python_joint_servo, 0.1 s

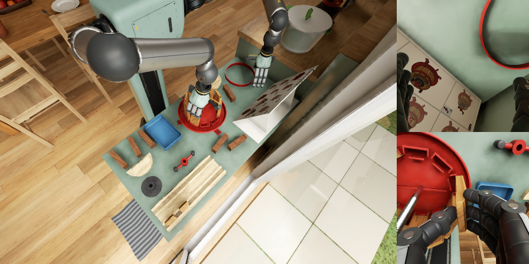R joints 120 11 -114 116 -66 24 -90, 402 -39 217, -8 -10 -99, 21 -97 9, 7, tips 0 -15 145, 23 10 147, 0 10 146, -23 10 147. L joints 120 73 -132 115 -74 1 81, 425 422 135, 0 1 -100, -67 74 0, 126, tips 0 76 145, 23 -74 147, 0 -74 147, -23 -74 147. Torso joints 714. Base. Camera 722 -365 912, -31 33 -89, 70 71 2
right.servo_j([2.091, 0.186, -1.992, 2.020, -1.158, 0.427, -1.579])
right.gripper.move(0.007)
right.move_thumb(0.000, -0.015, 0.145)
right.move_index(0.023, 0.010, 0.147)
right.move_middle(0.000, 0.010, 0.146)
right.move_ring(-0.023, 0.010, 0.147)
left.servo_j([2.094, 1.271, -2.311, 2.007, -1.294, 0.026, 1.416])
left.gripper.move(0.126)
left.move_thumb(0.000, 0.076, 0.145)
left.move_index(0.023, -0.074, 0.147)
left.move_middle(0.000, -0.074, 0.147)
left.move_ring(-0.023, -0.074, 0.147)
torso.move(0.714)
base.move(0.000, 0.000, 0.000)

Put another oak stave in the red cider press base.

right.servo_j([2.068, 0.145, -1.990, 2.027, -1.139, 0.403, -1.624])
right.gripper.move(0.000)
right.move_thumb(0.000, -0.007, 0.141)
right.move_index(0.023, 0.006, 0.145)
right.move_middle(0.000, 0.007, 0.145)
right.move_ring(-0.023, 0.006, 0.145)
left.servo_j([2.093, 1.269, -2.311, 2.007, -1.294, 0.026, 1.418])
